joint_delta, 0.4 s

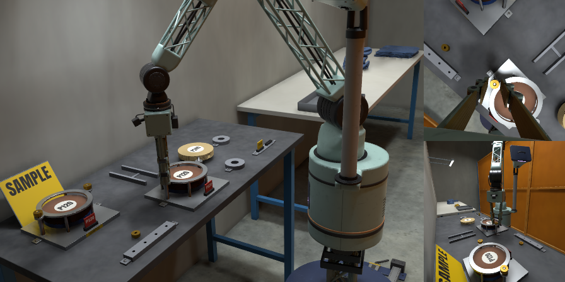R joints -38 29 114 0 37 -167, 563 413 956, 0 0 -100, 42 -91 0, 38. Torso joints 66. Base. Camera -128 1652 1619, 36 -86 -36, -93 -36 -6

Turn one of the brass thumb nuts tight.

R500500500500500494474
